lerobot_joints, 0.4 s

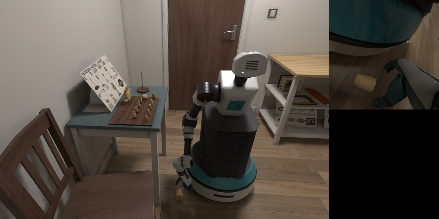R joints -1 14 86 37 -51 -99, 238 -295 136, 6 -34 -94, 15 93 -32, 82, tips 15 -2 124, 24 95 125, 6 95 125, -10 40 66, -21 39 59. Torso joints 22. Base. Camera 1233 -303 1366, -86 -10 -50, -10 99 -2
{"j1.pos": -0.7, "j2.pos": 13.6, "j3.pos": 85.7, "j4.pos": 36.7, "j5.pos": -50.7, "j6.pos": -98.8, "grip.pos": 86, "thumb_x.pos": 14.6, "thumb_y.pos": -1.9, "thumb_z.pos": 124.1, "index_x.pos": 23.7, "index_y.pos": 95.4, "index_z.pos": 125.2, "middle_x.pos": 6.2, "middle_y.pos": 95.5, "middle_z.pos": 125.3, "ring_x.pos": -9.8, "ring_y.pos": 40.4, "ring_z.pos": 65.9, "little_x.pos": -21.1, "little_y.pos": 39.4, "little_z.pos": 59.4, "t1.pos": 21.6, "forward.pos": 0.0, "left.pos": 0.0, "turn_left.pos": 0.0}

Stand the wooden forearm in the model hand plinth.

{"j1.pos": 5.1, "j2.pos": 13.2, "j3.pos": 68.9, "j4.pos": 45.8, "j5.pos": -44.4, "j6.pos": -119.6, "grip.pos": 86, "thumb_x.pos": 14.7, "thumb_y.pos": -1.8, "thumb_z.pos": 124.2, "index_x.pos": 23.3, "index_y.pos": 95.3, "index_z.pos": 124.9, "middle_x.pos": 6.2, "middle_y.pos": 95.5, "middle_z.pos": 125.2, "ring_x.pos": -9.8, "ring_y.pos": 40.5, "ring_z.pos": 65.3, "little_x.pos": -21.6, "little_y.pos": 39.1, "little_z.pos": 59.5, "t1.pos": 21.6, "forward.pos": 0.0, "left.pos": 0.0, "turn_left.pos": 0.0}
